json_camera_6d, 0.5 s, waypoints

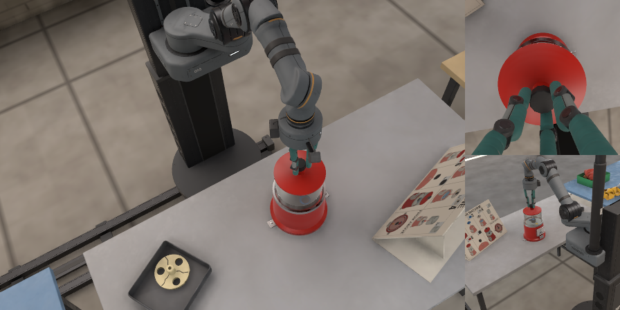R 176 23 1204, 11 54 83, -51 75 -42, 31. Base. Camera 1305, -11 -54 -83
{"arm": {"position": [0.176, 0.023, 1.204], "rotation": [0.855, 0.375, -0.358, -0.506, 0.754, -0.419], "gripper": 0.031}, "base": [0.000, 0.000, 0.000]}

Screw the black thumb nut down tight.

{"arm": {"position": [0.177, 0.023, 1.204], "rotation": [0.430, 0.735, -0.525, -0.896, 0.418, -0.150], "gripper": 0.019}, "base": [0.000, 0.000, 0.000]}
